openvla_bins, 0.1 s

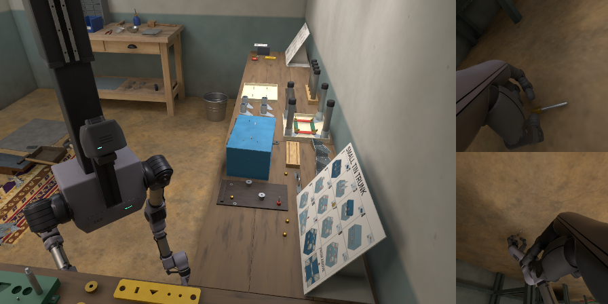R -507 642 1423, 98 -8 20, -9 66 74, 0, tips 9 45 122, 20 47 124, 5 44 68, -12 41 60, -27 38 55. L -217 793 1715, 0 84 55, -51 -48 72, 12, tips 16 -27 108, 23 -65 110, 5 -44 74, -11 -40 66, -27 -37 60. Base. Camera 1623, 0 -84 -55

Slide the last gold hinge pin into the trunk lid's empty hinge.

128 128 128 128 128 128 0 128 128 128 128 128 128 128 128 128 128 128 128 128 128 128 129 130 130 128 128 128 31 128 128 128 128 128 128 128 128 128 128 128 128 128 128 128 128 128 128
